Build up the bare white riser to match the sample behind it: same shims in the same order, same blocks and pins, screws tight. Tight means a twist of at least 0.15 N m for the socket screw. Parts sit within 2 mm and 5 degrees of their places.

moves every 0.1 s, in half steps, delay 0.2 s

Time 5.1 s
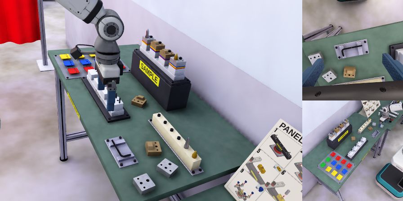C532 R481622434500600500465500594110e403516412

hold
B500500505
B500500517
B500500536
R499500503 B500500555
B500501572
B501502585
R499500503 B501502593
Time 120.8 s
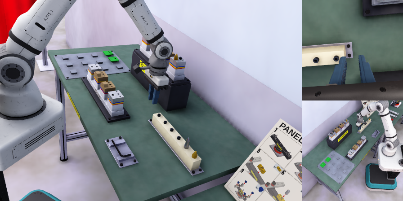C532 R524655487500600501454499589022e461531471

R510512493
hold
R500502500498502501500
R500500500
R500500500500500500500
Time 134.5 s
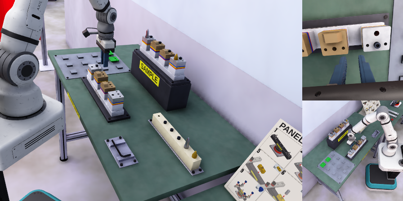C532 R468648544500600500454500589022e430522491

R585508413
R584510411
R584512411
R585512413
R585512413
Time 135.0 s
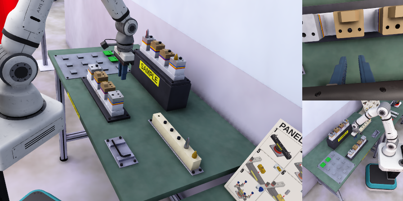C532 R490649519500600501454499589022e440522482

R587512412
R584514411
R585514413
R585512413
R581514415
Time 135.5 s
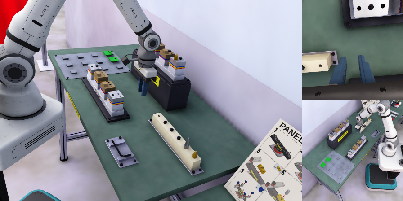C532 R513653495500600501454499589022e453526473

R576516422
R560520440
R543522460
R523516478
R509510491
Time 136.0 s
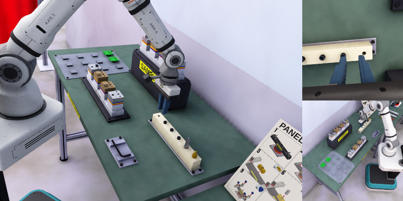C532 R533657474500600500454500589022e467534465

R501506497
hold
hold
hold
R500512500
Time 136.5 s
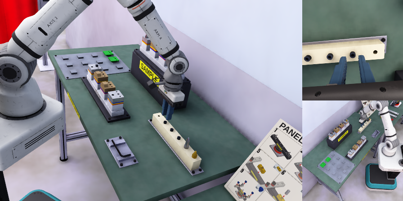C532 R536659470500600500454500589022e470536463

R500524500
R500528500
R500524500
R500518500
R500510500500500500478
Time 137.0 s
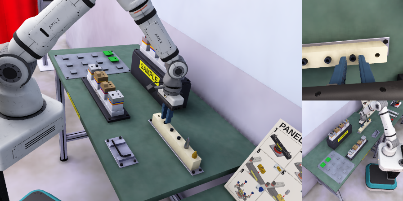C532 R536664470500600500454500589022e472538464

hold
R500500500
hold
R500498500
R500482500
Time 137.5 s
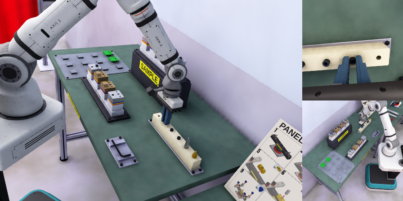C532 R536666470500600500454500589012e473539464

R500460500
R498432501
R495416504
R483424515
R465444532
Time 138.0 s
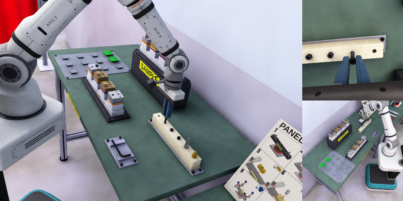C532 R536655471501600500454500589012e469535463

R442462554
R421472571
R412476580
R411476582
R409478583
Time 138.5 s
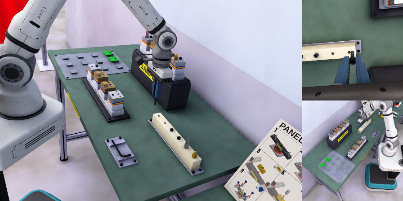C532 R521643484501600499454501589011e454525467

R409478583
R409476583
R409476583
R409476583
R409476583
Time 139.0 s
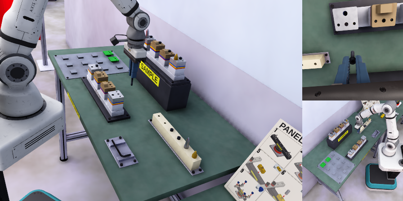C532 R497636507501600499454501589011e436518472

R409480583
R413486582
R426504568
R445526551
R467544533
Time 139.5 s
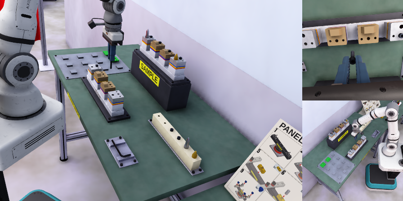C532 R473632530501600499454501589011e424516475

R484550519
R495536507
R496518502
R497506499
R500502500
